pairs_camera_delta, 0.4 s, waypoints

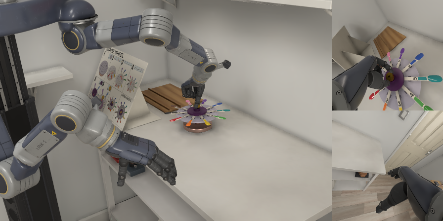R -47 155 862, 15 86 49, 99 -16 -2, 96, tips 15 -12 123, 21 106 124, 4 106 125, -13 107 122, -28 104 102. L 123 -28 1506, 7 91 40, 43 34 -83, 3, tips 3 -34 125, 29 -61 126, 7 -44 70, -10 -42 62, -22 -41 56. Base. Camera 1496, -7 -91 -41

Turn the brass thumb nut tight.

R: position x=+0 y=+0 z=+0 rotation rx=+0.0 ry=+0.0 rz=-0.1 | L: position x=-1 y=+0 z=+0 grip=+10 thumb thumb_x=+3 thumb_y=+8 thumb_z=+0 index index_x=-4 index_y=-7 index_z=-1 middle middle_x=+0 middle_y=+0 middle_z=+0 ring ring_x=+0 ring_y=+0 ring_z=+0 little little_x=+0 little_y=+0 little_z=+0 | base forward=+0 left=+0 turn_left=+0.0
